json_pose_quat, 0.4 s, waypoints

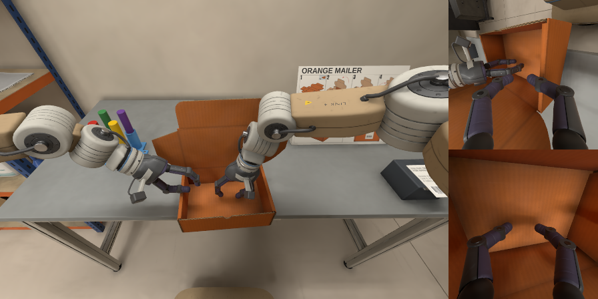R 403 -18 806, -1 27 -96, -6 96 27, 39, tips 0 -28 146, 0 28 147. L 380 94 881, 5 -71 -70, -4 70 -71, 23, tips 0 14 142, 0 -25 146. Base. Head 0 45. Camera 107 1 1298, 71 0 -71, 0 -100 0
{"right": {"position": [0.403, -0.018, 0.806], "rotation": [0.001, -0.031, 0.990, 0.136], "gripper": 0.039, "thumb": [0.000, -0.028, 0.146], "index": [0.000, 0.028, 0.147]}, "left": {"position": [0.380, 0.094, 0.881], "rotation": [0.017, -0.030, 0.922, -0.386], "gripper": 0.023, "thumb": [0.000, 0.014, 0.142], "index": [0.000, -0.025, 0.146]}, "base": [0.000, 0.000, 0.000], "head": [-0.001, 0.784]}

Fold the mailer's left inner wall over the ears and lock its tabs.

{"right": {"position": [0.402, -0.017, 0.797], "rotation": [-0.001, -0.031, 0.989, 0.145], "gripper": 0.046, "thumb": [0.000, -0.036, 0.148]}, "left": {"position": [0.379, 0.094, 0.880], "rotation": [0.017, -0.030, 0.920, -0.392], "gripper": 0.057, "thumb": [0.000, 0.046, 0.147], "index": [0.000, -0.030, 0.146]}}
